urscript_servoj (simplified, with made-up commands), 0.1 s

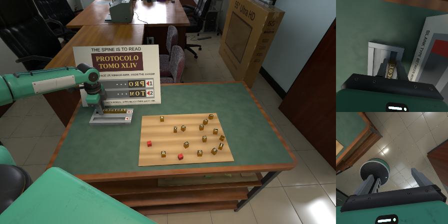R joints 154 79 -131 123 -69 103 -138, 404 -413 325, 0 0 -100, 0 -100 0, 110. L joints 75 79 -91 92 87 -75 -51, 514 579 35, 0 0 -100, 90 44 0, 26. Torso joints 559. Base. Head 25 45. Camera 127 35 603, 64 30 -71, 42 -91 0
right: servoj([2.6859, 1.3807, -2.2891, 2.1447, -1.2078, 1.7945, -2.4081])
right: rq_move(0)
left: servoj([1.3127, 1.3834, -1.5902, 1.6032, 1.5100, -1.3021, -0.8879])
left: rq_move(194)
set_torso([0.559])
set_base([0.000, 0.000, 0.0000])
set_head([0.4369, 0.7828])

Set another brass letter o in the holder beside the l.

left: servoj([1.3170, 1.3850, -1.5863, 1.6048, 1.5111, -1.3101, -0.8883])
left: rq_move(180)
set_base([0.000, 0.000, 0.0001])
